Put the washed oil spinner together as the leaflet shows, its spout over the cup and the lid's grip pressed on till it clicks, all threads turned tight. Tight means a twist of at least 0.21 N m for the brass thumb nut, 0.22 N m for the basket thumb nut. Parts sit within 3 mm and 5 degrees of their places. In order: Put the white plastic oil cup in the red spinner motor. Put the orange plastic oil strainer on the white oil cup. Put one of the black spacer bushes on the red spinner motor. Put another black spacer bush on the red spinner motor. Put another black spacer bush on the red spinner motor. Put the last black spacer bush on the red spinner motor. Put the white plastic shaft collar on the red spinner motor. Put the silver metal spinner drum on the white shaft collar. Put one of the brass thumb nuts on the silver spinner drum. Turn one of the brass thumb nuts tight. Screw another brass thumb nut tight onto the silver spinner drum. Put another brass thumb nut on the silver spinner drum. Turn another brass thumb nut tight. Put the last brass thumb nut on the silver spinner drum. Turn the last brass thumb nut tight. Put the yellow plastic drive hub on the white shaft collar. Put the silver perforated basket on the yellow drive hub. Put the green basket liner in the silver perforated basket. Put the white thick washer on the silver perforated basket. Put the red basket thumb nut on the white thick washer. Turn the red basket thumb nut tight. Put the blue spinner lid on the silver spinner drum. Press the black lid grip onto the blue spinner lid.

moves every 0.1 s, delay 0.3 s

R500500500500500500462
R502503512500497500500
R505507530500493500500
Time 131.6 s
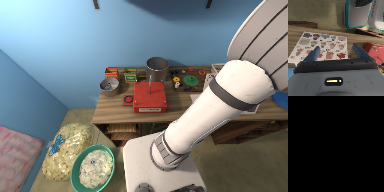C554 R619588321499600500403499477110e537517280

R507510544500489500500
R507512549500488500500
R507512550500487500500
R508512550500487500500
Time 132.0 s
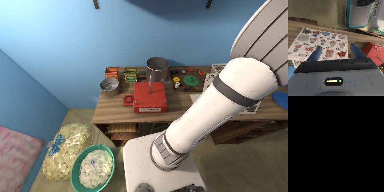C554 R621590329499600500404499471090e540517283

R508512551501487500500
R508512550501487500500
R508512550501487499500
R508512550500487499500
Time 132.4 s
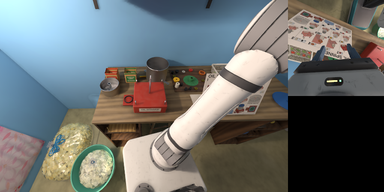C554 R624596351499600499412499453072e550522294

R507512550500487500500
R508512550501487500500
R508513550501487500500
R507516549500487500500
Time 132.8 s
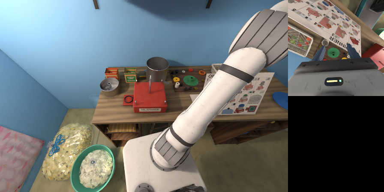C554 R628601372500600499423499436072e560530308

R506524544500487500500
R506534537501487500500
R505542525501488499500
R503547514501488499500
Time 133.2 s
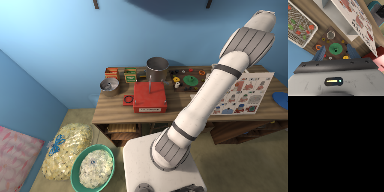C554 R632607394499600499437499422072e568543323

R501550506500487500500
R500551502500487500500
R500547501501489500500
R500537500501491500500
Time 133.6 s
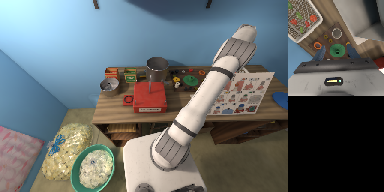C554 R633626403500600500453500412072e573554333

R501523499500495500500
R501510499
hold
hold
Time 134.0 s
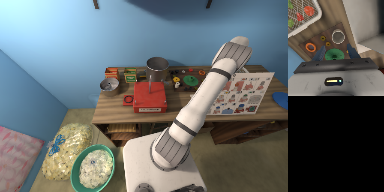C554 R633645404499600500467500406072e575559336

R500499500
hold
hold
R501504498500493500500
R503510495500486500500
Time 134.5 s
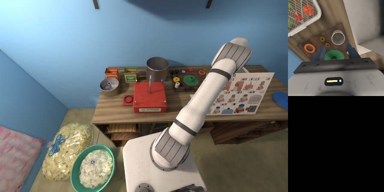C554 R633646403500600500467500406072e576560336

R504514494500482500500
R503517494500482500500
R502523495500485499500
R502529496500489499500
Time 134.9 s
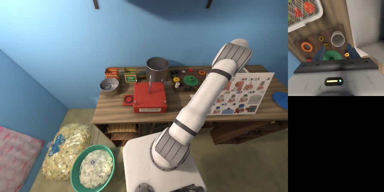C554 R634649402500600500480500402072e576560336

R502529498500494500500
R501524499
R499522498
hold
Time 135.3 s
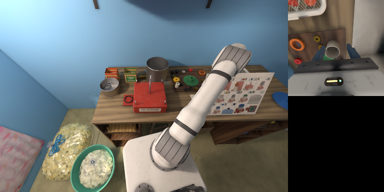C554 R635658401501600500500500400072e578563336

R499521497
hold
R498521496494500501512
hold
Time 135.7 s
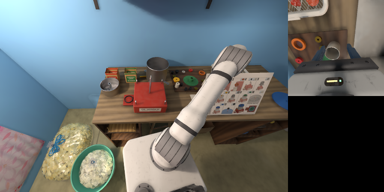C554 R636659402501600505501505400072e579563337

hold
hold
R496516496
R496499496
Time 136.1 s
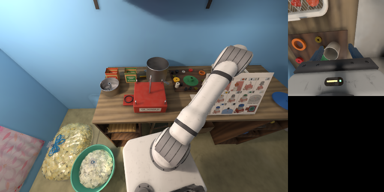C554 R637659402501600506501506400085e579563336

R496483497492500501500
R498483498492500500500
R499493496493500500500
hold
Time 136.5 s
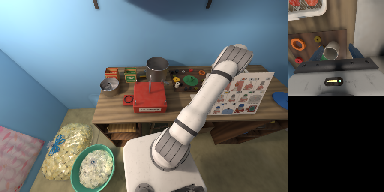C554 R635658400499600503501503400084e578562335

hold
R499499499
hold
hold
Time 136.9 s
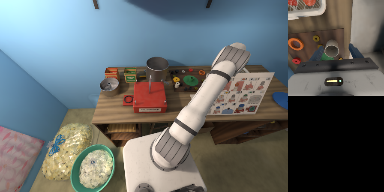C554 R635655399499600496501496400084e578563337

R493489505501500500488
R486480510503500499500
R485484511503500499500
R489496508502500500500
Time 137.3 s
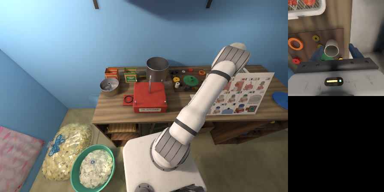C554 R635655400499600495501495400084e578563337

R495502504
R498501501501499500500
hold
hold
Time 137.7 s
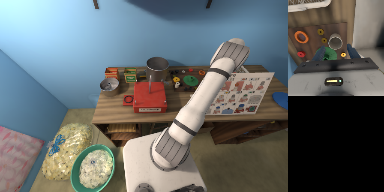C554 R629650404500600499501499400072e574559336

R500500500
hold
hold
hold
R500510501
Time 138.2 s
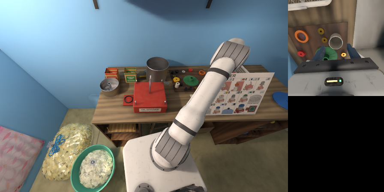C554 R629650404500600500501500400072e574559336

R500520501500501500500
R500525501
R500525500
R500521500
R500517500
